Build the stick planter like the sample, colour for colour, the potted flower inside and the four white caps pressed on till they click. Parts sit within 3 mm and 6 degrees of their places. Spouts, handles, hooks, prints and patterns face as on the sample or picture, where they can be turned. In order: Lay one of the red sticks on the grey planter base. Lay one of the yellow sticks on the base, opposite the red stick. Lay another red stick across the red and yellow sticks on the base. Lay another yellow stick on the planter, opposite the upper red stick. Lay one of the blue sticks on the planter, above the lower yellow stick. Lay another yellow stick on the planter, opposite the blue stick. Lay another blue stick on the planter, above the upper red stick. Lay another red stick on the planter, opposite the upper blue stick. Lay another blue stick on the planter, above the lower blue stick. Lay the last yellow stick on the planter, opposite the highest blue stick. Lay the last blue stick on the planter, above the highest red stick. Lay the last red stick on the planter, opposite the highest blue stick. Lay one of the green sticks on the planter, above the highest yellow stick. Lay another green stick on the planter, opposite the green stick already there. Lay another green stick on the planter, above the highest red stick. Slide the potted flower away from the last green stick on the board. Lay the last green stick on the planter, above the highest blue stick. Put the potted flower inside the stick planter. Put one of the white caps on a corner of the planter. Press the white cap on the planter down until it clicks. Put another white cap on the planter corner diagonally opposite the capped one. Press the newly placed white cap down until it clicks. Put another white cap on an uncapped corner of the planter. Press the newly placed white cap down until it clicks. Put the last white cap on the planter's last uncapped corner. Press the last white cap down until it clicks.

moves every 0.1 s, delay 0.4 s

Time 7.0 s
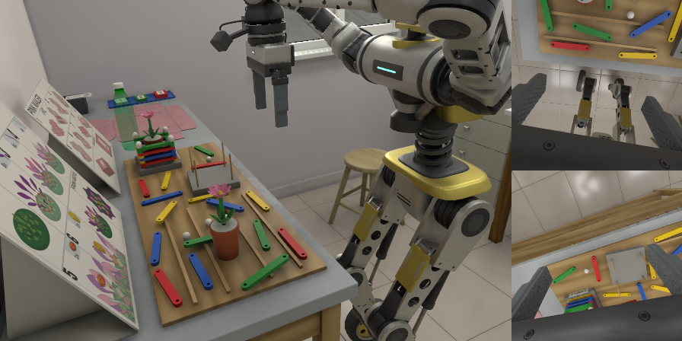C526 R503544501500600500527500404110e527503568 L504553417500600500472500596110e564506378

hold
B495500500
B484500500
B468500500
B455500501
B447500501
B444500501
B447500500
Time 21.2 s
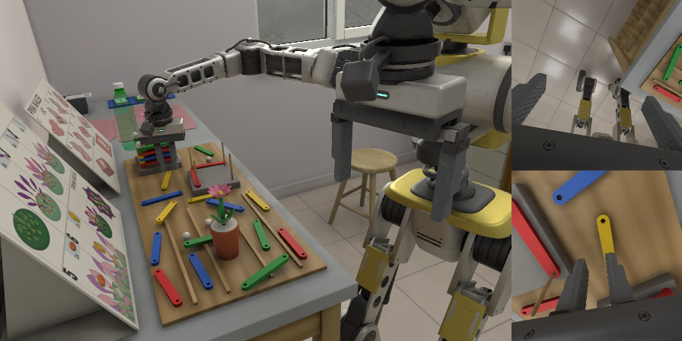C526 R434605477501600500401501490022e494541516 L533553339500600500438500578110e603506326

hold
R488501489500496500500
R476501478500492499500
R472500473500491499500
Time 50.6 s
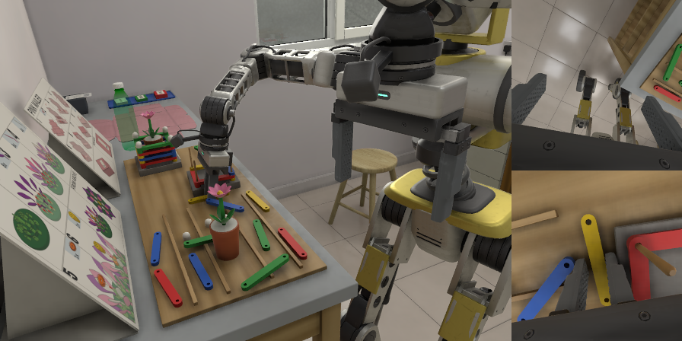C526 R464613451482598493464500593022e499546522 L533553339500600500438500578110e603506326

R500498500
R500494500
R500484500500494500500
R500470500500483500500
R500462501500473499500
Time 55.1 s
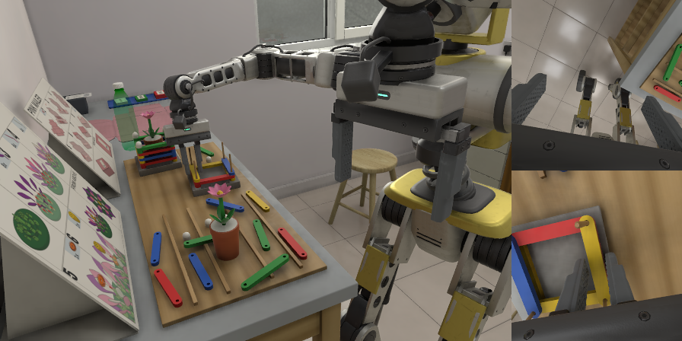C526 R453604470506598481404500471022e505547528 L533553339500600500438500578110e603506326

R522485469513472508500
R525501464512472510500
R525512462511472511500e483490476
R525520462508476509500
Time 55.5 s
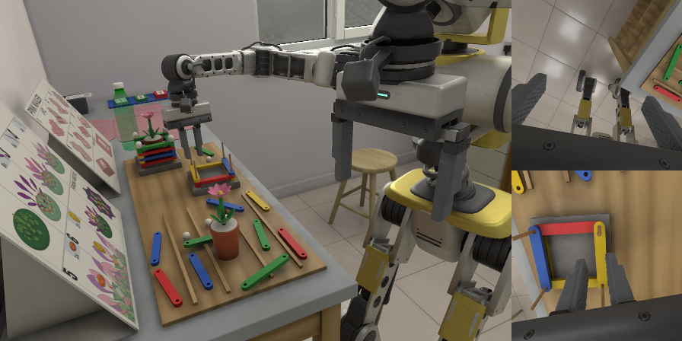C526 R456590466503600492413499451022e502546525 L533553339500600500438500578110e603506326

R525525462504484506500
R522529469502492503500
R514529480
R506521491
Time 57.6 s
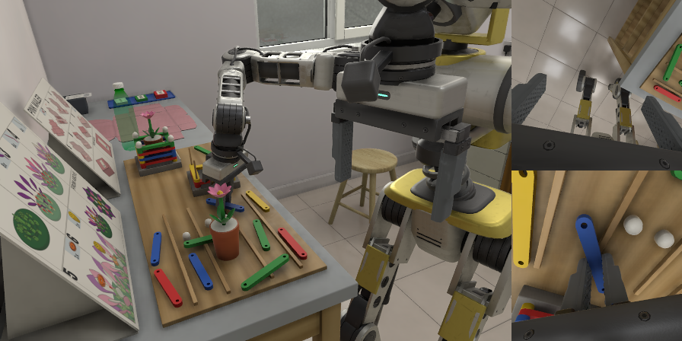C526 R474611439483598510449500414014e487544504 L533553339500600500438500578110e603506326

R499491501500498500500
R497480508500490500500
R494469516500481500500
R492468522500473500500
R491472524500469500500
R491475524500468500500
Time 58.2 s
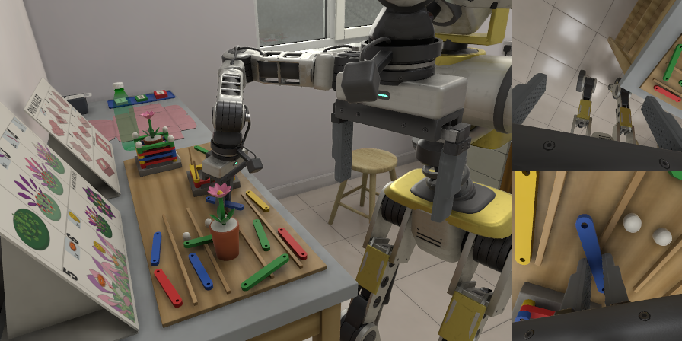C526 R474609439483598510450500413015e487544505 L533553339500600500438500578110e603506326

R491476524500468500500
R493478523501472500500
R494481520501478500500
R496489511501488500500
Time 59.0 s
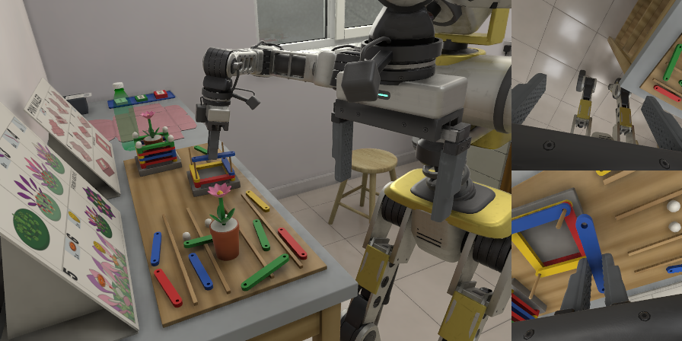C526 R468587457481598495525500403015e504546527 L533553339500600500438500578110e603506326

R494507514
R496508512
R499508504
R500508500
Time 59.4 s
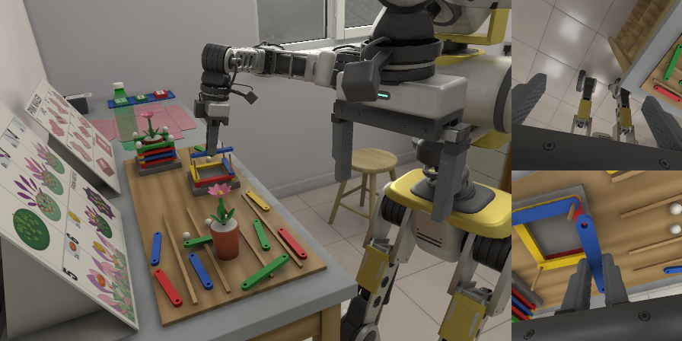C526 R468586458481598494529500404015e504546527 L533553339500600500438500578110e603506326

R500509500
R500517500
R500526500
R500527500
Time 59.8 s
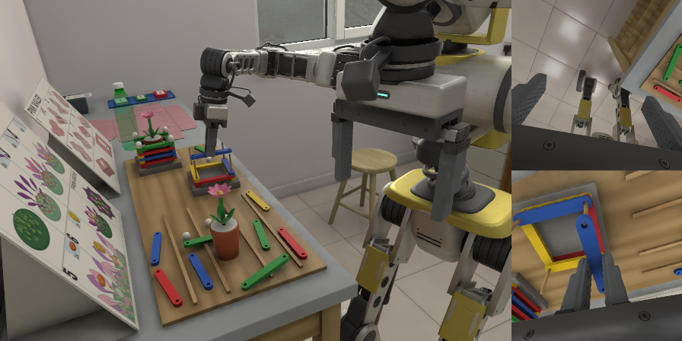C526 R466589462481598494529500404015e507548530 L533553339500600500438500578110e603506326

R500521500
R500512500
hold
hold
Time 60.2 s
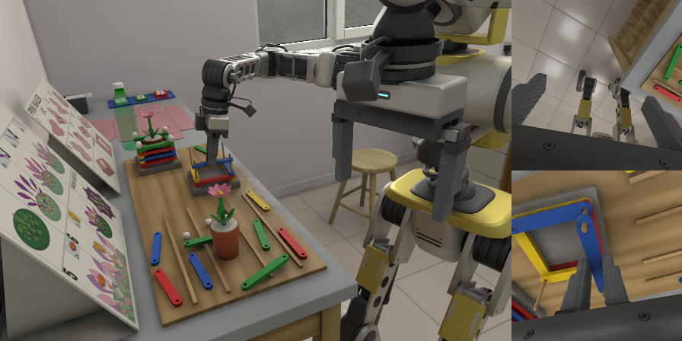C526 R466596462481598494529500404015e508548530 L533553339500600500438500578110e603506326

R500500500500500500510
R500500500500500500507
hold
hold
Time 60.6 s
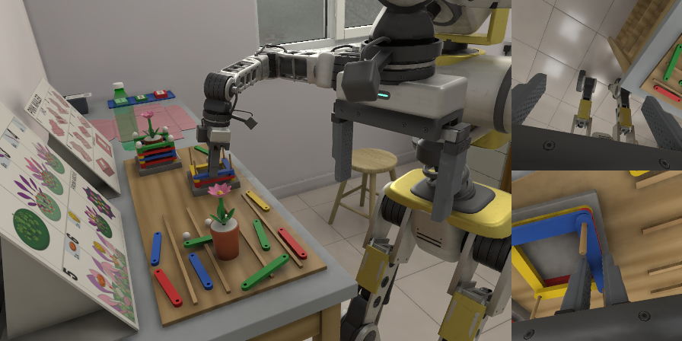C526 R466602462481598494529500404015e508548531 L533553339500600500438500578110e603506326

R500497500
R499484496501503499500
R498472489501507499500
R497474469500513498500
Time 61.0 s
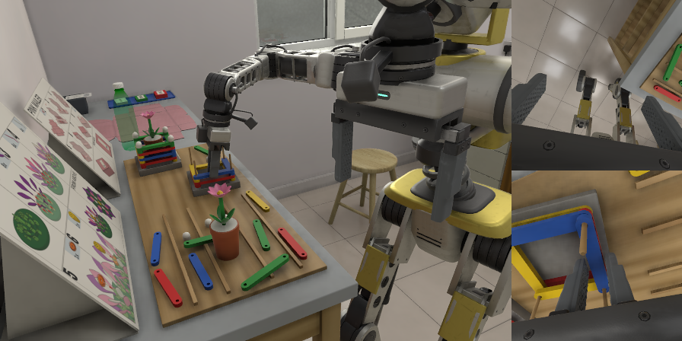C526 R466602462481598494529500404022e508548531 L533553339500600500438500578110e603506326

R495483451500519497500e461480454
R493495441501523496500e459477444
R493504439501525496500e465480439
R494510439500527496500
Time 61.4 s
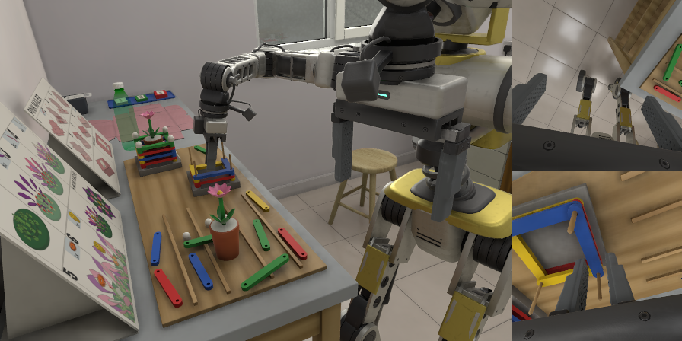C526 R465594459482598496521500402022e505547528 L533553339500600500438500578110e603506326

R494510438499527496500
R494511438498528496500
R494511438497528497500
R493510438497527497500
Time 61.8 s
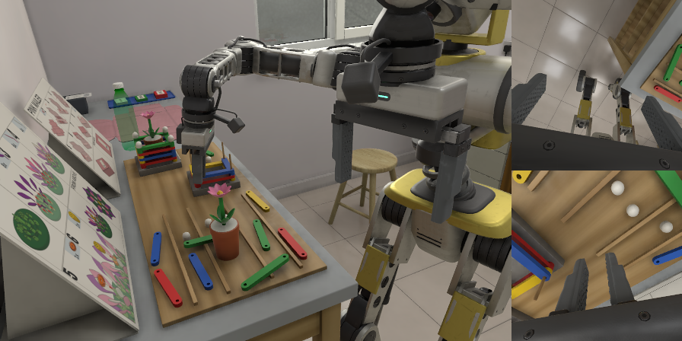C526 R462593434487599502487501401022e488539506 L533553339500600500438500578110e603506326

R493511438497526497500
R493513438497525497500
R494514440497523498500
R495516452497518499500
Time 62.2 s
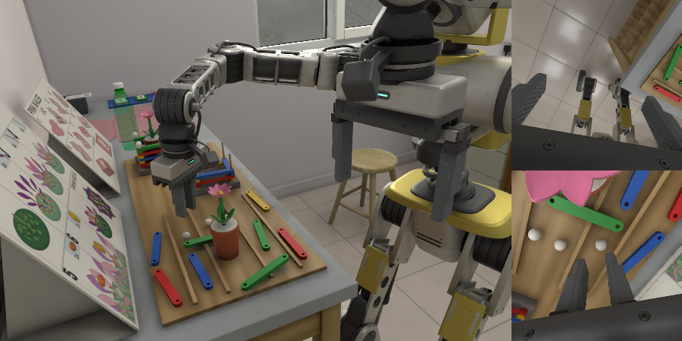C526 R459597407494600504448501415022e481537478 L533553339500600500438500578110e603506326

R496517466497512499500
R496512483498506500500
R498505495
hold
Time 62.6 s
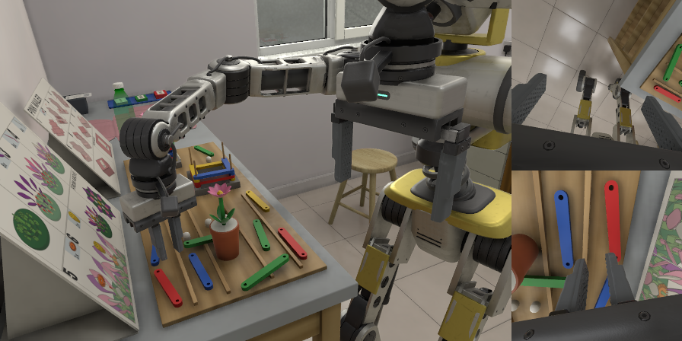C526 R455603381500600502421501438022e483542449 L533553339500600500438500578110e603506326

hold
hold
hold
R500509500
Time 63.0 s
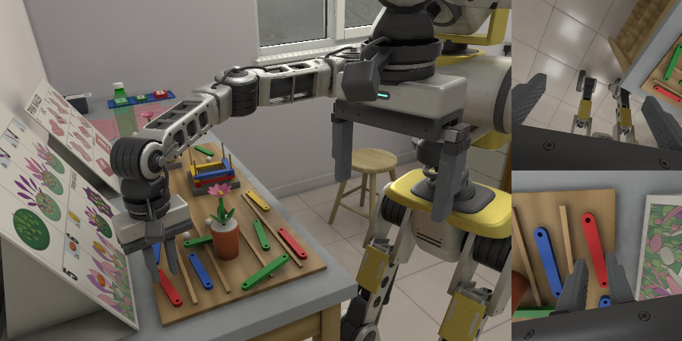C526 R454606375500600500416500445022e488546438 L533553339500600500438500578110e603506326

R500517500
R500517500
R499512500
R500507500
hold
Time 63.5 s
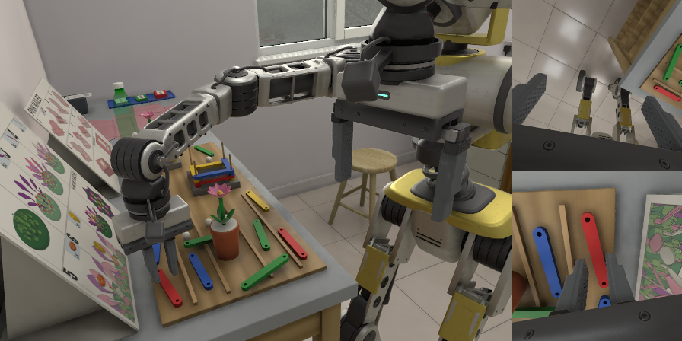C526 R454608375500600500417500445022e488546439 L533553339500600500438500578110e603506326

hold
hold
R500500500500500500489
hold
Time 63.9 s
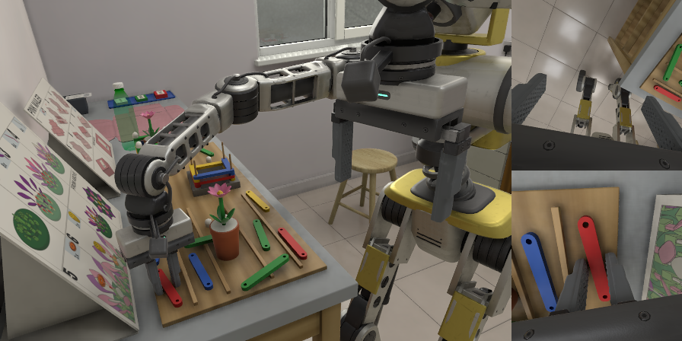C526 R454613375500600500417500445022e488549438 L533553339500600500438500578110e603506326

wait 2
R500498500
R500494500
R500484508500504500500
R501472522500511500500
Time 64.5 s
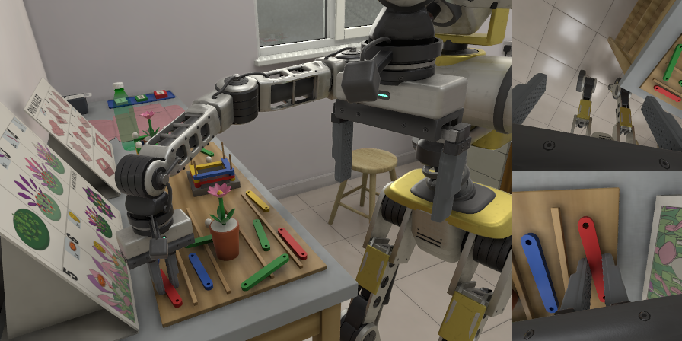C526 R454614375500600500417500445015e488549438 L533553339500600500438500578110e603506326

R501469538500518500500
R502475551500524499500e483480557
R503483559500528499500e487483562
R503487562500530499500
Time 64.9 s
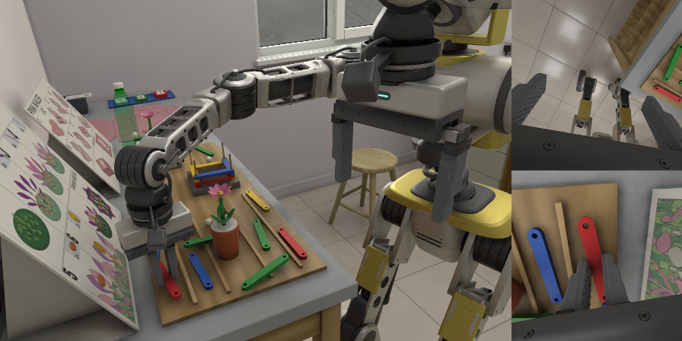C526 R454609377500600500414500449015e487547440 L533553339500600500438500578110e603506326

R503488562501532499500
R502489562501533499500
R502489561501534499500
R503489562501535500500
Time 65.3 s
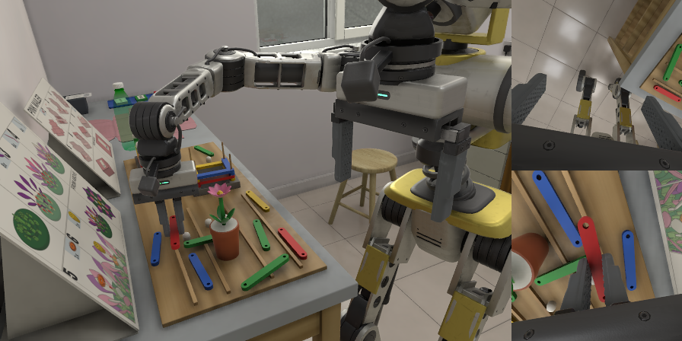C526 R456599399499600499401499483015e481539464 L533553339500600500438500578110e603506326

R503488562500534500500
R502488562500534499500
R502489562501533499500
R502489562501532500500
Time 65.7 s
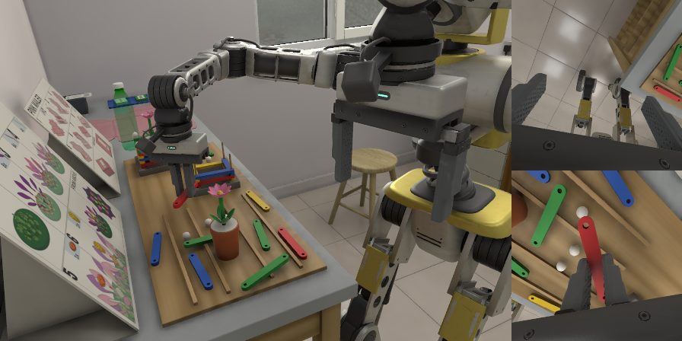C526 R458593426500600500405500532015e483537490 L533553339500600500438500578110e603506326

R502489562501531500500
R502490562501529499500
R502495555501524499500
R501502543501518500500
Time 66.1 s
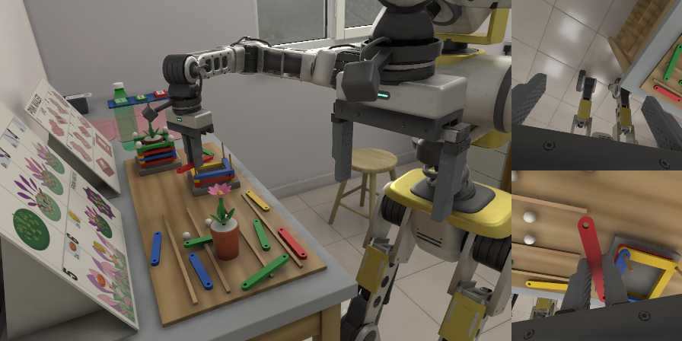C526 R460588452500600499432500573015e492540513 L533553339500600500438500578110e603506326

R501505527501511500500
R500503512500505500500
R500501503
hold
